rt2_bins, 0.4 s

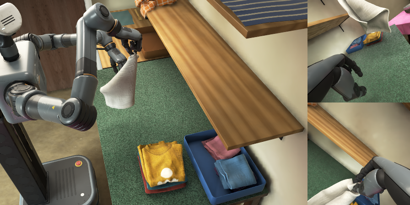R 528 -137 443, 9 -1 -100, 100 1 9, 0, tips 16 37 124, 24 52 125, 6 45 63, -14 43 56. L 498 148 140, 4 -23 -97, -52 83 -21, 13, tips 17 -26 124, 25 -67 125, 6 -44 75, -13 -40 67. Base. Camera 337 -1094 1070, 20 71 -68, 96 -29 -2

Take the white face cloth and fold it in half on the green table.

0 127 128 84 128 139 128 254 128 128 128 128 128 128 128 128 128 128 128 128 128 128 128 128 128 128 219 128 128 128 128 128 128 128 128 128 128 128 128 128 128 128
